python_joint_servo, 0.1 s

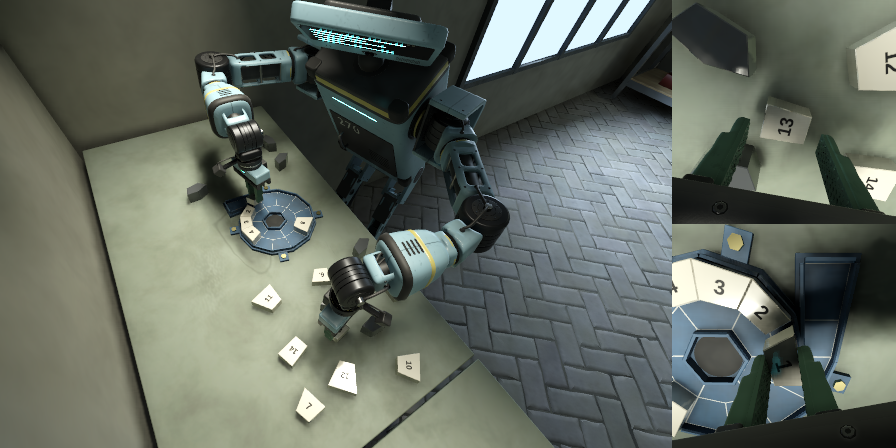R joints 122 27 -94 101 -87 86 -104, 491 -89 69, 0 1 -100, -4 -100 -1, 25. L joints 119 46 -94 72 92 -86 -61, 610 355 51, 1 -2 -100, 100 4 1, 60. Torso joints 392. Base. Camera 859 489 768, -51 -37 -78, -66 75 8
right.servo_j([2.127, 0.474, -1.644, 1.767, -1.522, 1.509, -1.816])
right.gripper.move(0.025)
left.servo_j([2.074, 0.796, -1.643, 1.264, 1.609, -1.502, -1.066])
left.gripper.move(0.060)
torso.move(0.392)
base.move(0.000, 0.000, 0.000)

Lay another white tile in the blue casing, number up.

right.servo_j([2.124, 0.474, -1.645, 1.767, -1.525, 1.506, -1.816])
right.gripper.move(0.000)
left.servo_j([2.072, 0.793, -1.643, 1.258, 1.608, -1.500, -1.068])
